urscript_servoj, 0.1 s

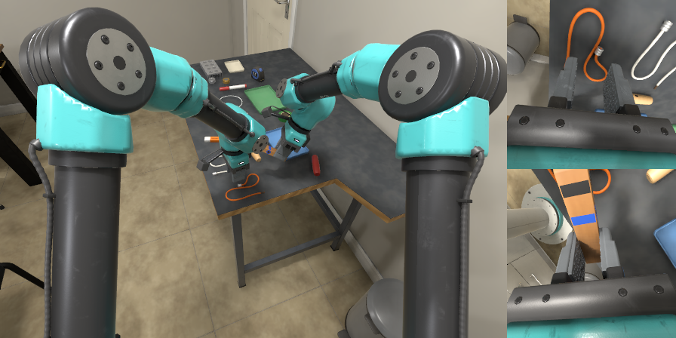R joints -14 45 89 10 52 103, 641 -65 931, -12 44 -89, 99 -4 -16, 21. L joints -21 42 110 -30 39 -16, 586 72 897, 0 0 -100, 89 46 0, 34. Camera 49 2 1500, 67 2 -74, 3 -100 0
servoj([-0.2454, 0.7892, 1.5538, 0.1700, 0.8989, 1.8029]) # right
rq_move(199) # right
servoj([-0.3705, 0.7387, 1.9254, -0.5291, 0.6791, -0.2727]) # left
rq_move(163) # left

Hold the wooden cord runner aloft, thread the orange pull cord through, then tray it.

servoj([-0.2291, 0.7561, 1.5841, 0.2277, 0.8741, 1.8908]) # right
rq_move(254) # right
servoj([-0.3894, 0.7575, 1.9370, -0.5408, 0.6573, -0.2536]) # left
